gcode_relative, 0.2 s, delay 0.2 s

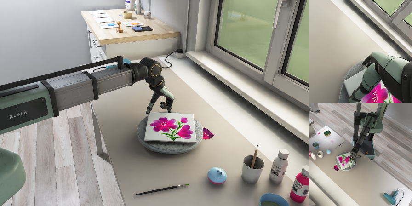R 672 -315 65, -21 15 -97, 79 -55 -25, 71, tips 15 -12 123, 15 105 124, 6 44 74, -10 40 66. Camera -230 -701 677, 79 36 -50, 42 -91 0

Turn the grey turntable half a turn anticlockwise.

G91 G1 X-30.8 Y19.0 Z0.0
